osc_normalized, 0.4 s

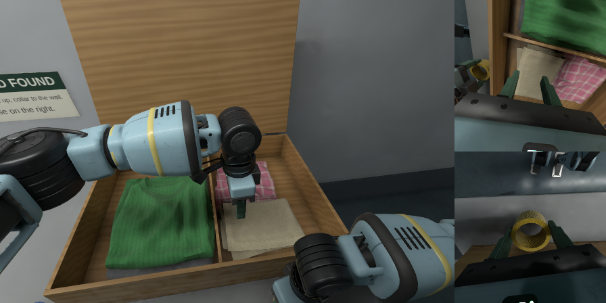R 290 -145 53, 1 1 -100, -33 94 1, 71. L 454 -26 184, -3 -4 -100, 99 15 -3, 44. Base. Head 0 40. Camera 151 0 605, 77 0 -64, 0 -100 0

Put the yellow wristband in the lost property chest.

[0.002, -0.016, 0.324, 0.000, -0.001, 0.030, -0.24, 0.000, 0.000, 0.000, 0.000, 0.000, 0.000, 0.20, 0.000, 0.000, 0.000, 0.000, 0.000]
